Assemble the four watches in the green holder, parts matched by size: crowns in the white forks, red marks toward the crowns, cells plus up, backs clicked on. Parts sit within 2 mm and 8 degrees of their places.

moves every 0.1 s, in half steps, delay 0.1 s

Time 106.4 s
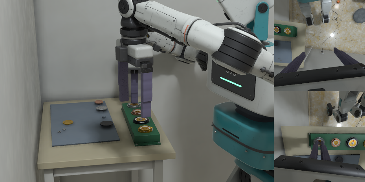C517 R497636657500600500502500400011e550598701 L498597534500600500542500409128e552548484

R500504500500500500506
hold
hold
hold
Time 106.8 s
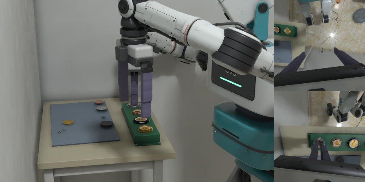C517 R497637657500600500502500400011e551598701 L498597533500600500542500409128e552548484

hold
hold
hold
R500494500
R500488498
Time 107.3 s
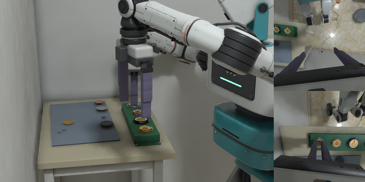C517 R497637657500600500502500400017e551598701 L498597533500600500542500409128e552548484

R499492486
R499500478
R501508484
R500514494
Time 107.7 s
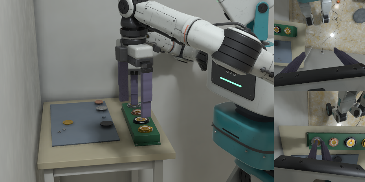C517 R497636654500600500502500400017e548597700 L498597533500600500542500409128e552548484

R500512500
hold
hold
R500490500
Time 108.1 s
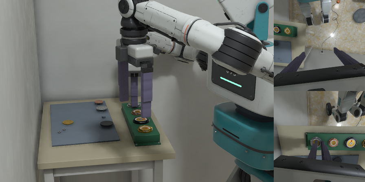C517 R497638654500600500502500400017e549597700 L498597533500600500542500409128e552548484

R498480498
R481480489500496500500
R462488475500494500503
R438494462500492500500
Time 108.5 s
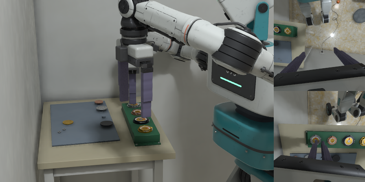C517 R494634652500600500504500400017e545596700 L498597534500600500542500409128e552548484

R423496451500488500500
R412500442500486500500
R404504437498486502500e415428458 Le500500500
R402508439498486502500e421424449
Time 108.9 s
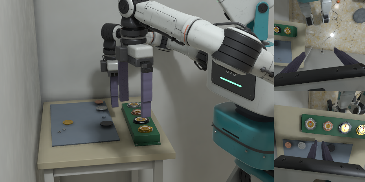C517 R476634640501600500513500401020e528584695 L498597534500600500542500409128e552548484

R398510439500486502500e424414435
R400518437500484502500
R402516439498484504500e432438413
R412518444498486502500e438456412
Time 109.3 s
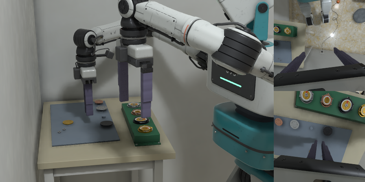C517 R454637627501600501525500403020e510566680 L498597533500600500542500409128e552548484

R419516448498488502500e448470414
R435514458498490502500e461484429
R452508471500494504500
R477504484
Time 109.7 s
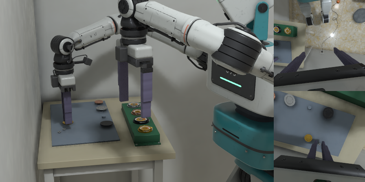C517 R438640616501600500532500405020e498558661 L498597533500600500542500409128e552548484

R492502495
R498500500
hold
hold
hold
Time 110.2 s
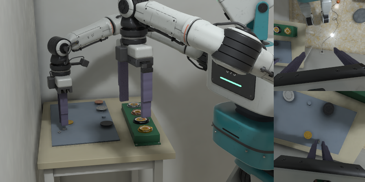C517 R436640615500600500533500406020e497559658 L498597533500600500542500409128e552548484

hold
hold
R500500502
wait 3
R500514500
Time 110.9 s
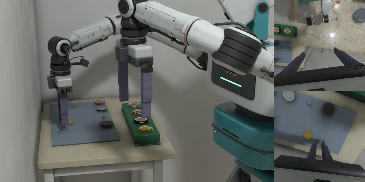C517 R436640615499600500533500406020e497559658 L498597533500600500542500409128e552548484

R500526500
R500526500
R500516500
R500508500
